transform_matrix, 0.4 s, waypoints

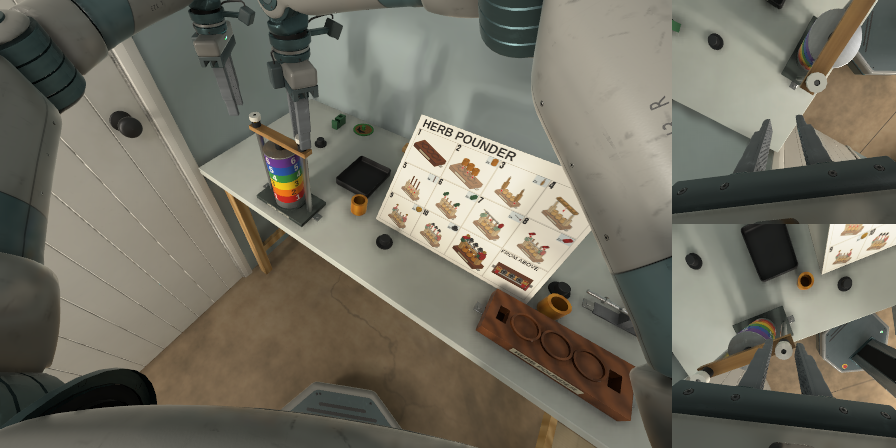R 640 162 263, 0 0 -100, -86 -51 0, 37. L 762 366 257, 0 0 -100, -99 -16 0, 41. Base. Head 8 52. Camera 132 13 625, 61 9 -79, 14 -99 0
right matrix: 0.511 -0.860 0.000 0.640 -0.860 -0.511 -0.001 0.162 0.000 0.001 -1.000 0.263; gripper: 0.037
left matrix: 0.157 -0.988 0.003 0.762 -0.988 -0.157 0.001 0.366 0.000 -0.003 -1.000 0.257; gripper: 0.041
base: 0.000 0.000 0.000
head: 0.141 0.908

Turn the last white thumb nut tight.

right matrix: 1.000 0.008 0.000 0.639 0.008 -1.000 -0.004 0.162 0.000 0.004 -1.000 0.263
left matrix: 0.155 -0.988 -0.004 0.761 -0.988 -0.155 0.000 0.366 -0.001 0.004 -1.000 0.258
base: 0.001 0.000 0.000
